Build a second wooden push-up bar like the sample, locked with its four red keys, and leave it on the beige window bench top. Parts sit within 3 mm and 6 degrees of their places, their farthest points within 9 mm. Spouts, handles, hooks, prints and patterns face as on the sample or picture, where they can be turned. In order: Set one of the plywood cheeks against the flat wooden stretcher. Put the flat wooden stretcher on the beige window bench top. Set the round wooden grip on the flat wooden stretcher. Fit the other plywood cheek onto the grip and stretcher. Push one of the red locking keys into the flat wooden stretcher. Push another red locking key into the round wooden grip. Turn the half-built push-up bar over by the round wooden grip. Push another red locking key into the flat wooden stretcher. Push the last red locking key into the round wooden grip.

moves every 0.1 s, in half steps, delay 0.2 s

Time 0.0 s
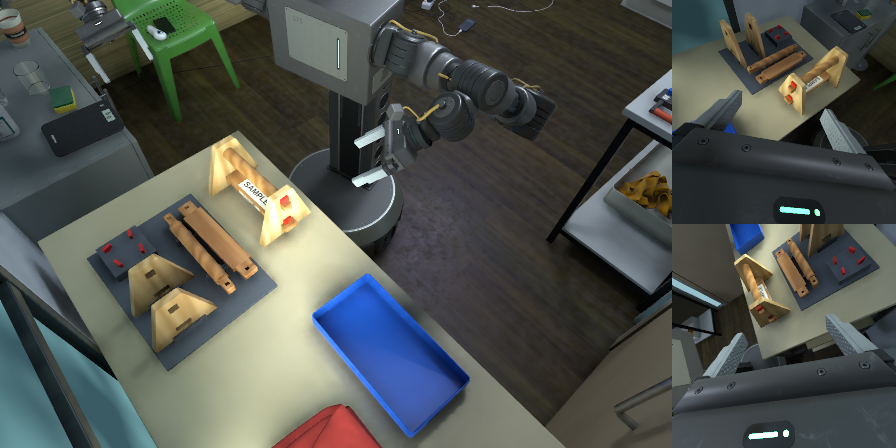C556 R370692494549567444415520451110e354660596 L510692418419558499506510599110e606687452

hold
B500500503
B500500511
B500500522
L503500499 B500500534
R504500497 L504500500 B500500544
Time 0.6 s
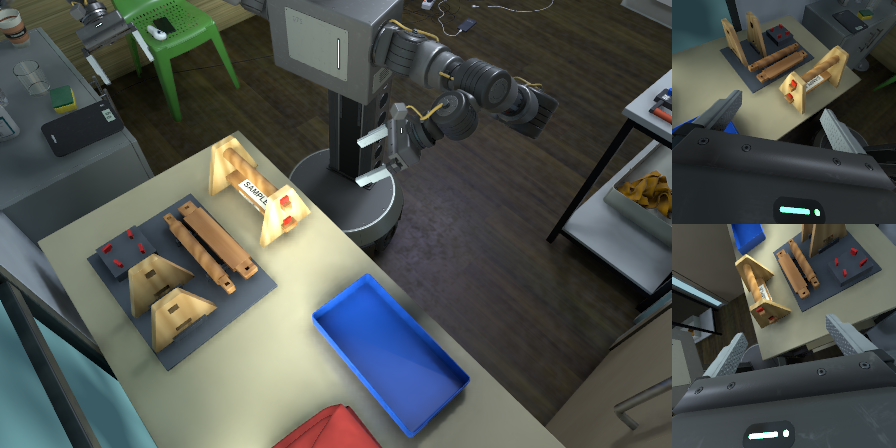C556 R372692490550567446417520448110e353660591 L514692419419558497503510599110e610687455

L504500500 B500500553
R503498499 B500500561
R503498499 L502500501 B500500567
L502500501 B500500572
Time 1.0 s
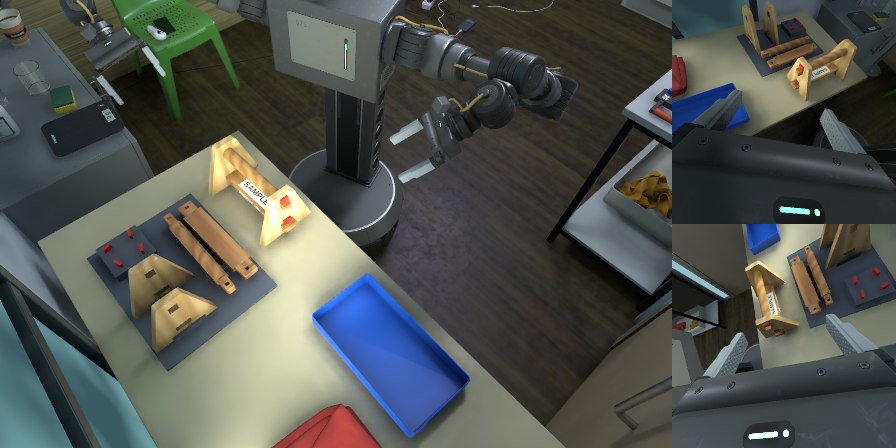C556 R385692473557567453424520438110e353660575 L535692421420558486490510599110e622687467

B500500575
R500500500 L502500501 B500500579
B500500580
B500500578
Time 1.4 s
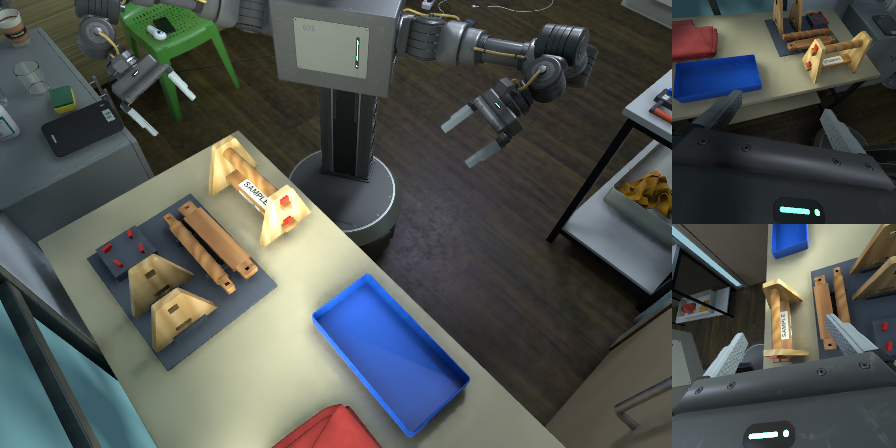C556 R415691447567567469442520421110e359660534 L573692434426558466465510593110e647687504

B500500575
B500500571
B500500566
B500500558
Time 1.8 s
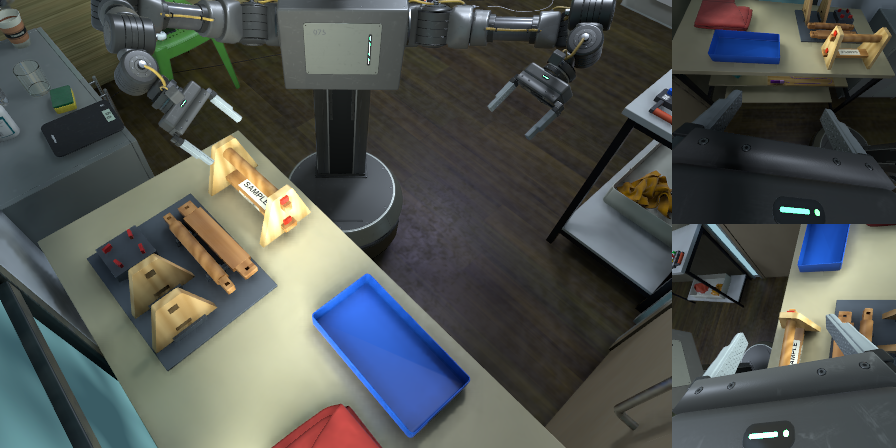C556 R446692430572567485462520410110e372660502 L603692454436558450445510583110e660687539

B500500551
R497500501 B500500542
L496498498 B500500532
B500500520
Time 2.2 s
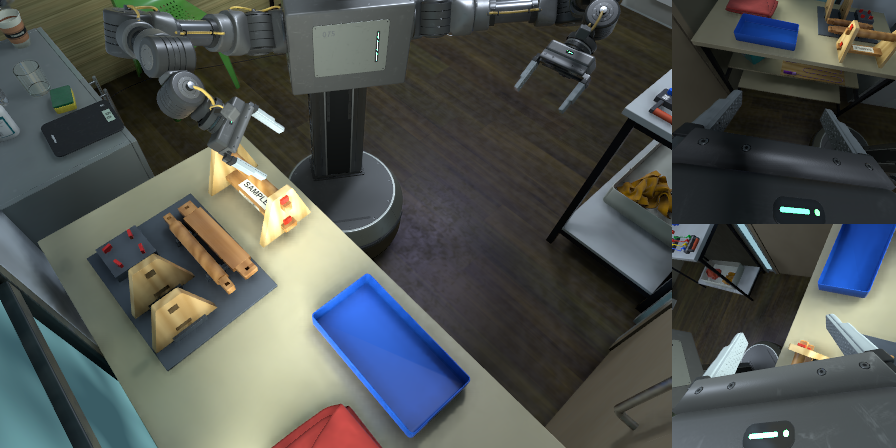C556 R470692423574568496477520405110e385660482 L621692471444558441433510573110e664687564

R496500500 B500500509
L496500498
R496500500
hold
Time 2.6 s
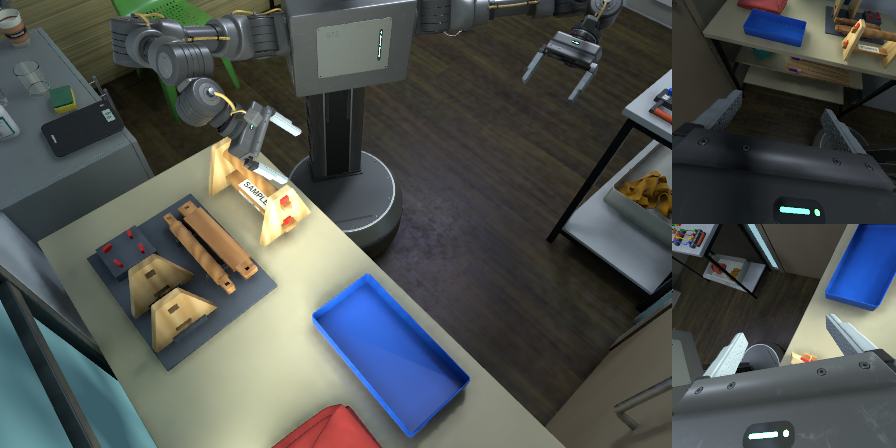C556 R475692422574568499480520404110e389660478 L625692476446558439430510571110e664687570

hold
hold
B504500500
B512500500
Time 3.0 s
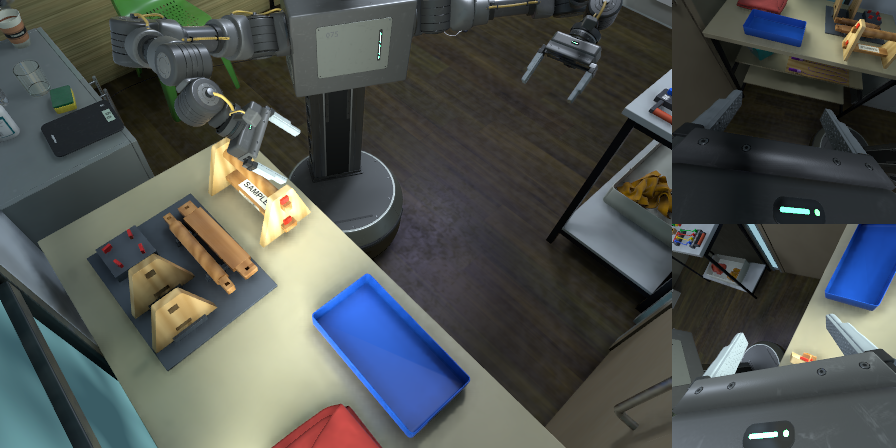C556 R475692422574567499480520404110e389660478 L625692476446558439430510571110e664687570

B522500500
B532500500
B542500500
B550500500
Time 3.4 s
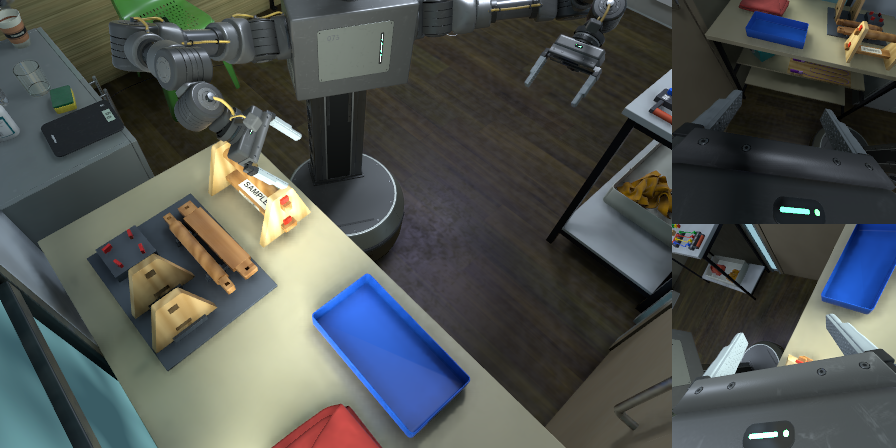C556 R477691414574567499480520404110e391660470 L627692468447558439430510571110e666687561

B555500499
B561500499
B565500499
B568500500
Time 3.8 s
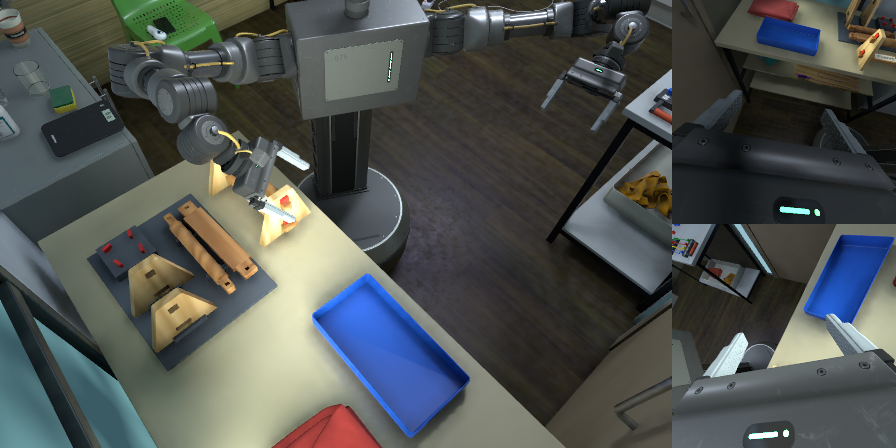C556 R483691391574567499480520404110e396660447 L632692444446558439430510571110e672687538

B568500500
B568500499
B565500499
B562500500
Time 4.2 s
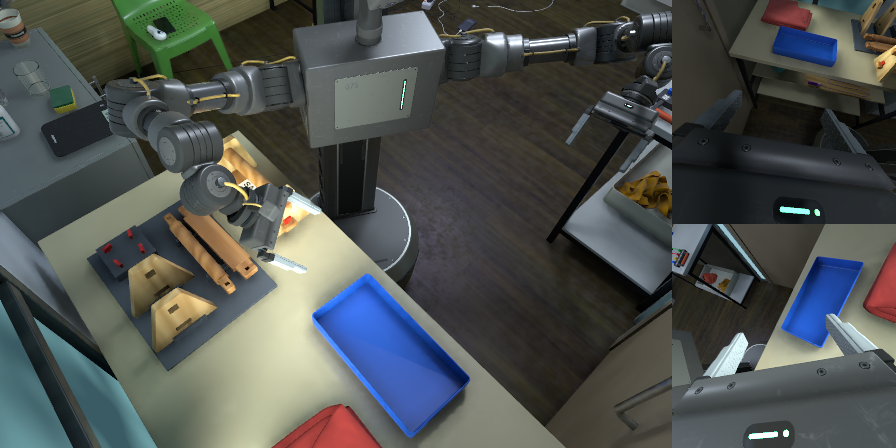C556 R489692365574567499480520404110e402660425 L638692419446558439430510571110e677687516

B556500500
B549500499
B542500499
B533500500
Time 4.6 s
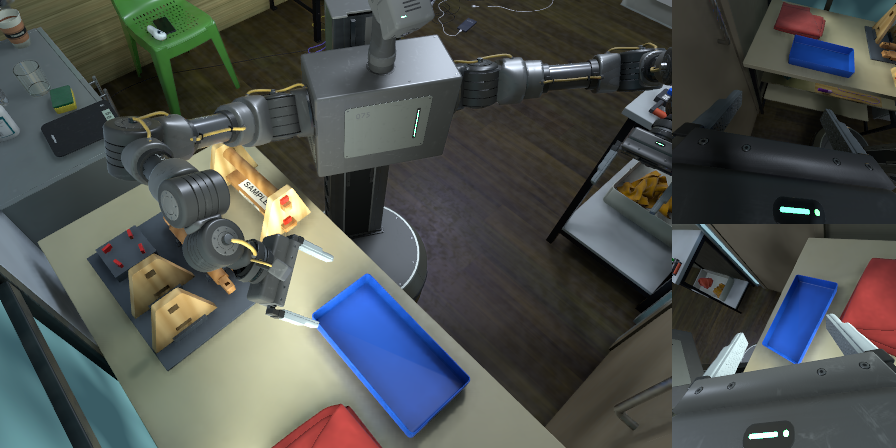C556 R495692338574568499480521404110e409660395 L645692391446558439430509571110e684687485

B523500500
B512500500
B504500498
B500500491
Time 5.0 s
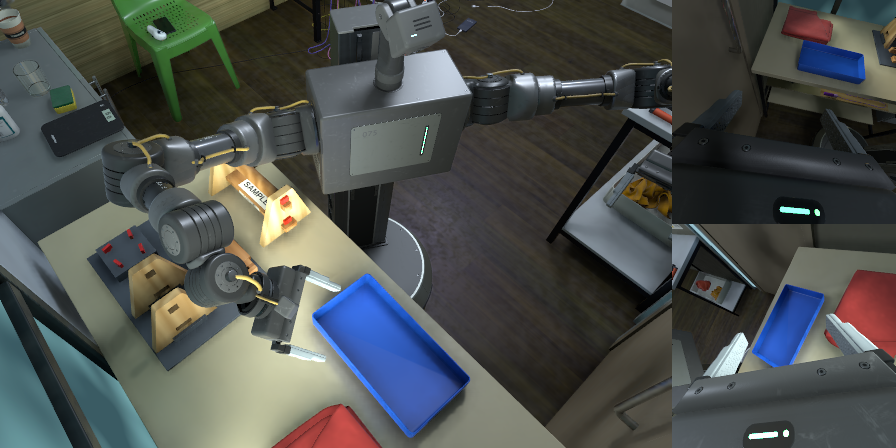C556 R498692327574568499480521404110e411660384 L647692380446558439430509571110e687687474

B499500481
L497500496 B500500469
R495502497 B500500459
B500500450
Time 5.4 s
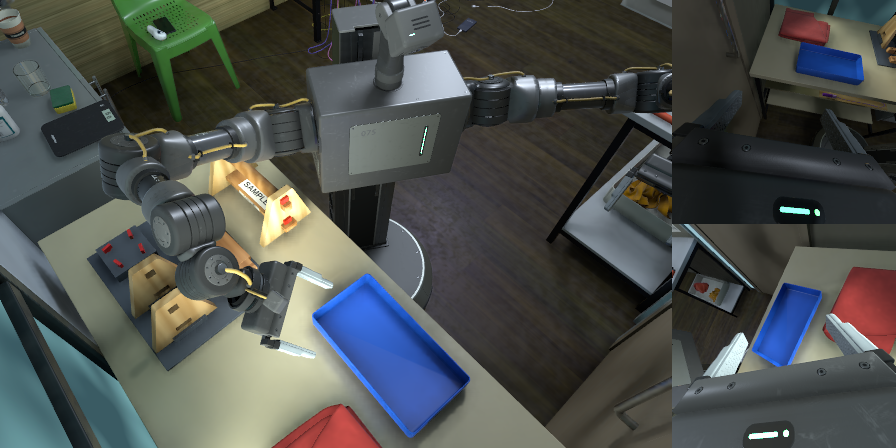C556 R490691330574568495475520405110e406660390 L642692375443558442434510574110e686687466

L497498501 B500500442
B500500434
B500500428
R497500501 L496500498 B500500425
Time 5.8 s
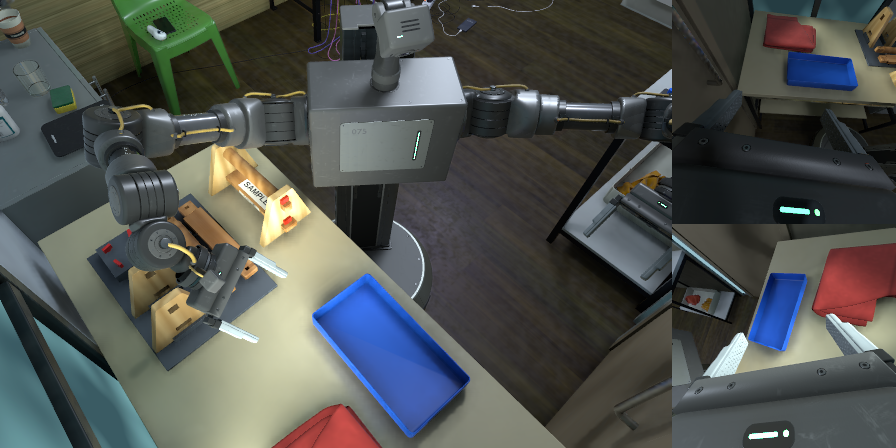C556 R464691338572568482459520411110e392660412 L622692356434558453448510585110e681687439

R497500501 B500500423
B500500421
B500500421
B500500422
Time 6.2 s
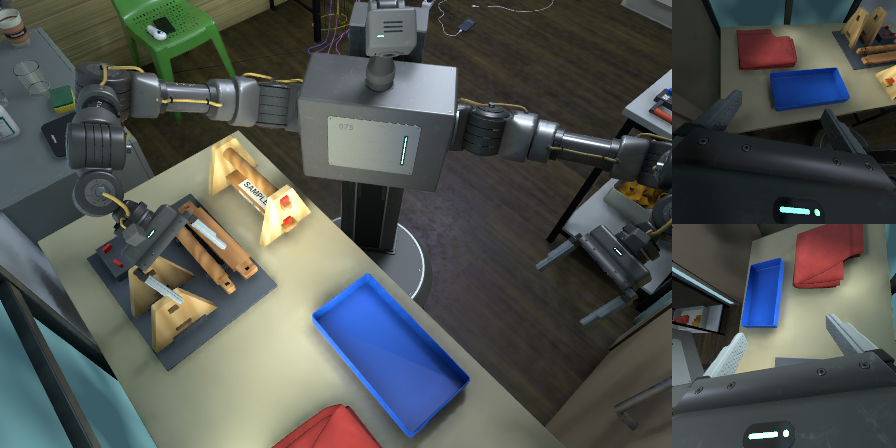C556 R432692356566567466440520423110e380660445 L590692337425558469469510594110e667687404

B500500427
B500500430
B500500437
B500500443
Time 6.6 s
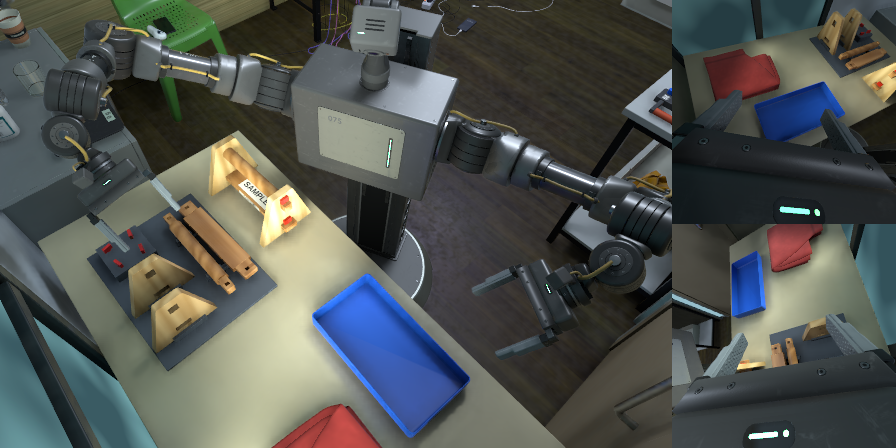C556 R406692381557567452424520438110e376660479 L556692327420558487491510599110e646687374

B500500452
R503500499 L504500500 B500500461
B500500472
B500500482
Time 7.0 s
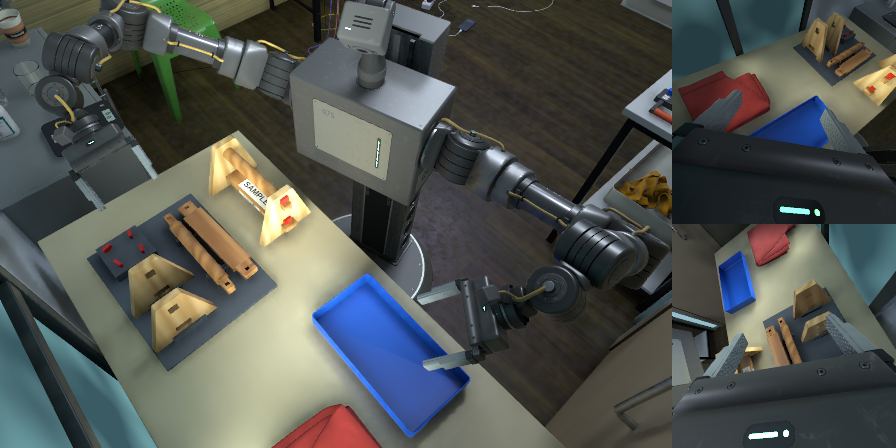C556 R394692398549567445416520450110e376660497 L534692324419558498505510599110e632687360

R504500497 L504500500
R502500496
hold
hold
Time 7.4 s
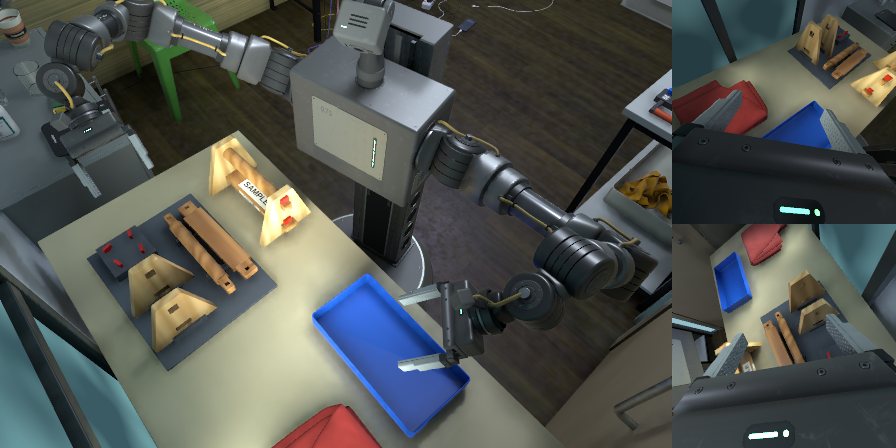C556 R390692404547567443414520453110e378660506 L528692324419558502509510599110e625687354

hold
hold
R509514504501498503500 L486504506501496498500
R521532508502496505500 L467510512502492496500
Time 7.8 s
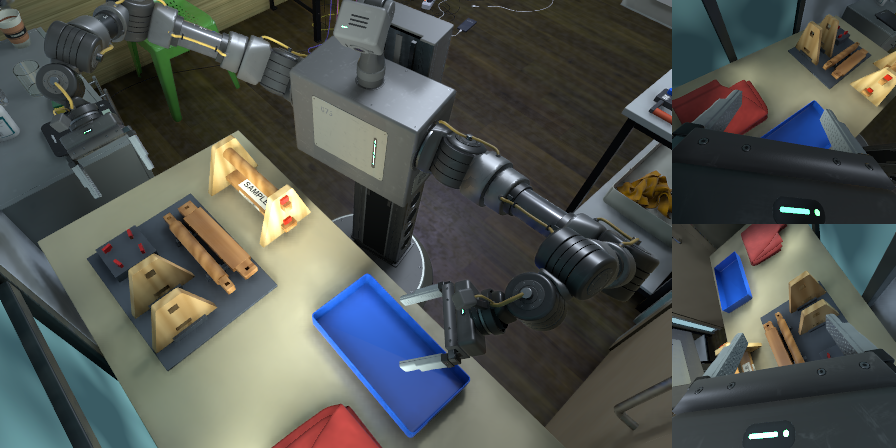C556 R390692404547567443414520453110e378660506 L528692324419558502509510599110e625687354

R532554512504492511500 L444516523503488495500
R539570515504488513500 L425520529504484493500
R549582518506486514500 L413526535506482492500
R555590521505486516460 L408528536506480492500
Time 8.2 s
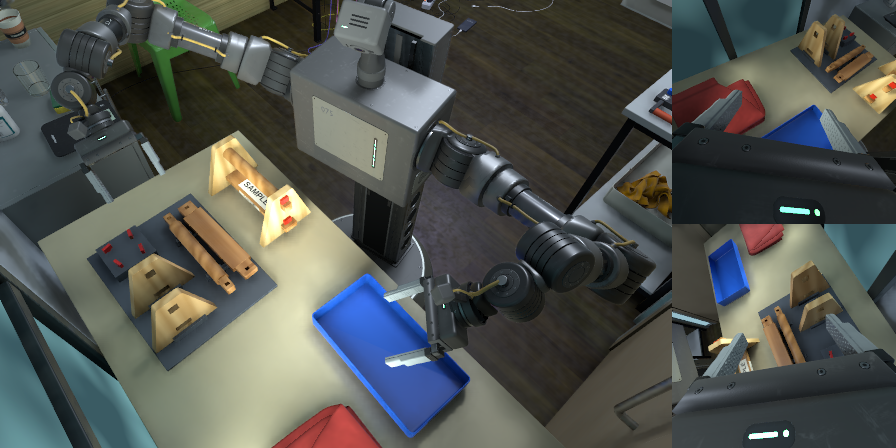C556 R397701406545572447415516449110e376663507 L518695328421561496501508600110e620686351

R555592521505486516460 L406528536504478491500
R555594521505486516460e494514490 L404528539505478489500e408464465
R551596519506488514465e496512482 L404530539507478490500e397460468
R549596518506488514500 L404530539506478492500e389458476
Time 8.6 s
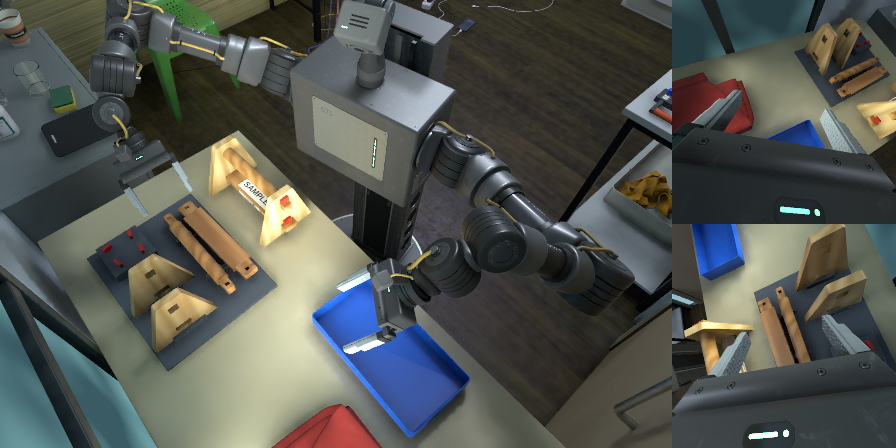C556 R408721410541579454419508442086e375667506 L498701335427567488486504599110e604681343

R547596517506488514500 L405530537504478491500e386448485
R543594517504488513500 L407530538505478489460e379444495
R538586514504490511500 L406530540505478489460e376438507
R526574511503494508500 L406532540506478492460e371448516
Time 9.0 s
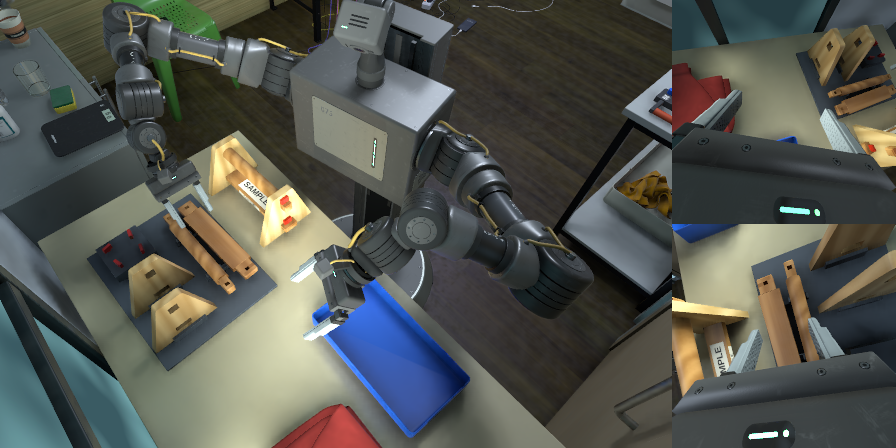C556 R418741413536584461424503435065e373671500 L478707343434572480471501596110e580671340

R516554508502496505500 L407532538506478492460e373450526
R511534505 L410534537504480491460e372456536
R505514503499498502500 L410534537504480491500e369468542
L408536541506478492500e371474552
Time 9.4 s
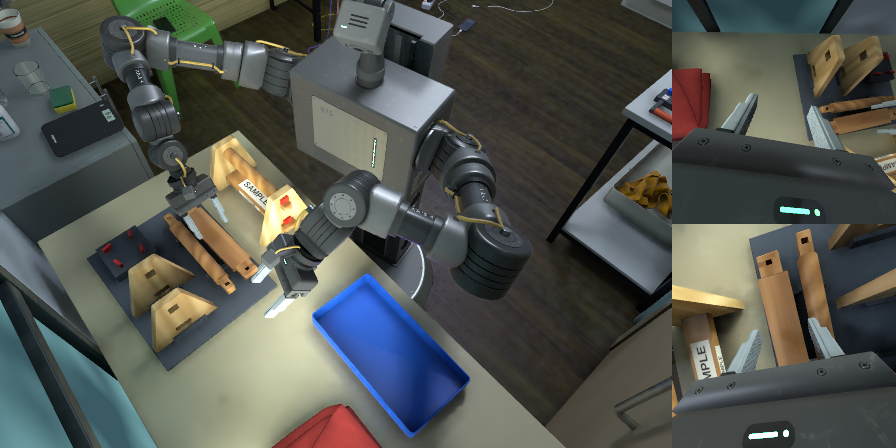C556 R422753415534586463426500432065e373675495 L459715351443578473457499590066e553660345

L409536539506478492500e376476560
R500500500 L411536538504480491500e380490565
L412540536504480491500
L417548536504480491500
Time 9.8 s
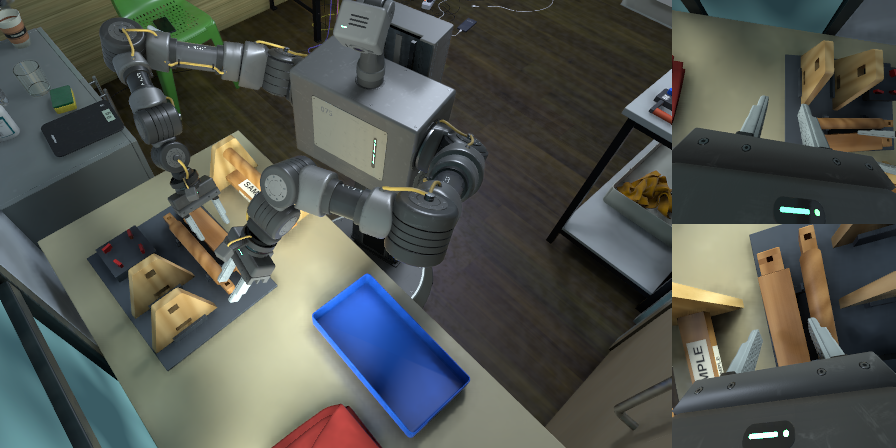C556 R422753415534587463427500432065e373675495 L439722359453582468443499582043e527656357

L426548532505484494500
L440544526504486496500
L460532518502490496500
L477520511501494498500
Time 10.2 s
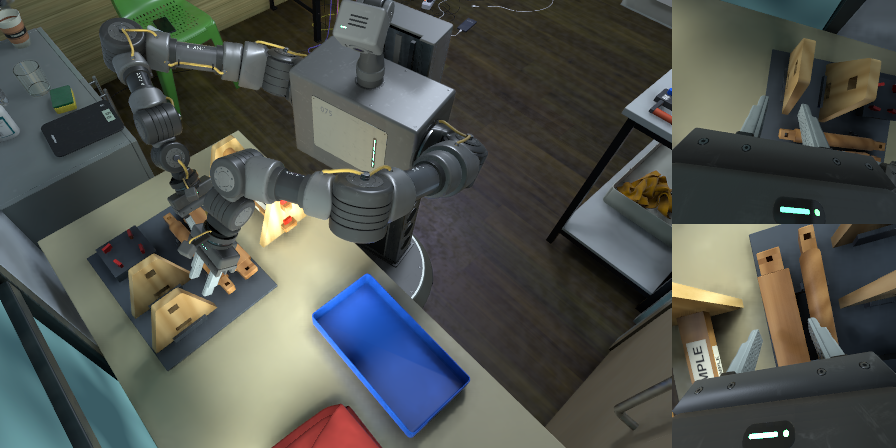C556 R422753415534587463427500432065e373675495 L424732366462586466433500575043e507662369

L490510506
L497504501
hold
hold
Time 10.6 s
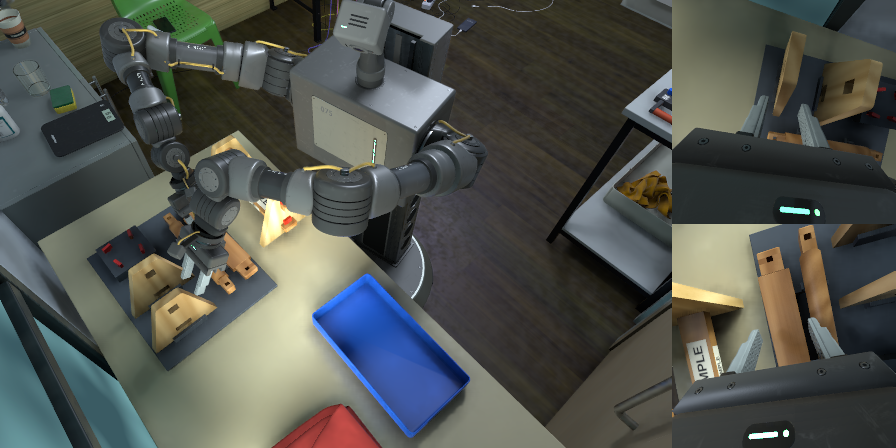C556 R422753415534587463427500432065e373675495 L421735367463586466431500573043e502664372

hold
L496512496
L488528487
L482544482
L479552480
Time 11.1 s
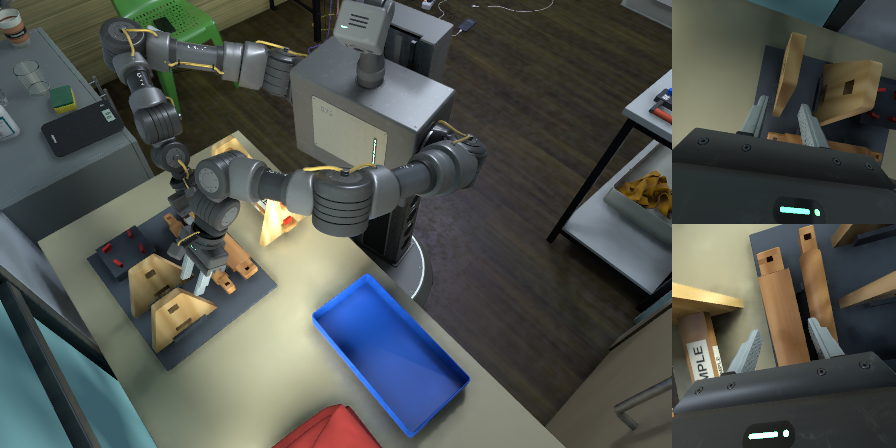C556 R422753415534586463427500432065e373675495 L420736366463586466431500573043e501666372

L479554480
L480552481
L483538485500500500500
R501502498 L490524488500500500460
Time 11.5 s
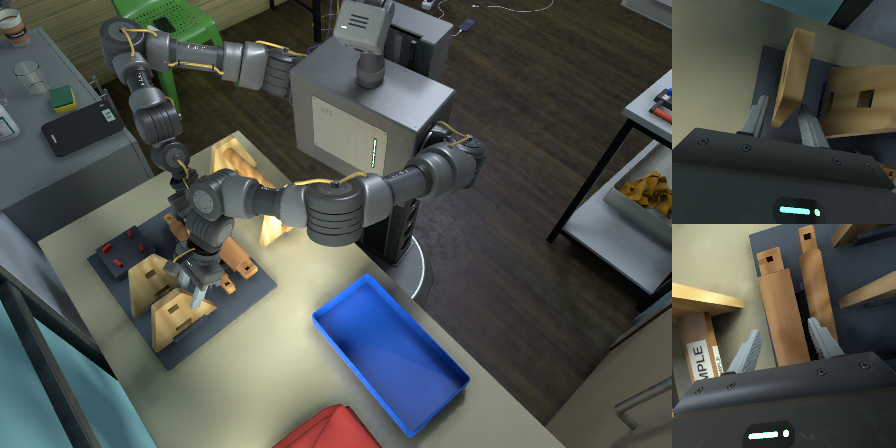C556 R422753415534587463427500432065e373675495 L416747362463587466431500573043e498674371

R507510495 L494512495500500500460
R512520490501498498500 L499504497500500500460
R515528488503496499500
R515532488500494500500
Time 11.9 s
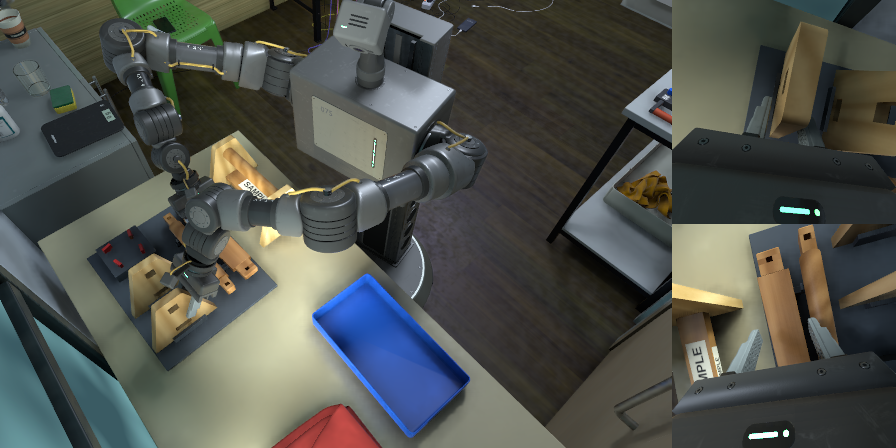C556 R423755414534586463427500432065e372676493 L413752360464587466431500573020e496677372

R513532488500496500500
R508532493500498500500
R504530497
R502526501500500500460 L500498500
